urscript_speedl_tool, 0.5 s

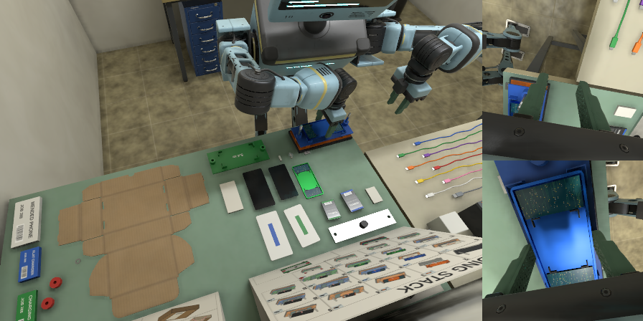R 303 806 646, 0 100 0, -30 0 95, 71. L 516 695 645, 0 100 0, 28 0 -96, 36. Base. Camera 867, 0 85 52, 100 0 0

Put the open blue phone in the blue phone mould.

speedl(in_tool([0.000, 0.000, 0.022, 0.00, 0.00, 0.00]), a=5) # right
rq_move(105) # right
speedl(in_tool([0.000, 0.000, 0.000, 0.00, 0.00, 0.00]), a=5) # left
rq_move(171) # left
set_base([0.000, 0.000, 0.000])
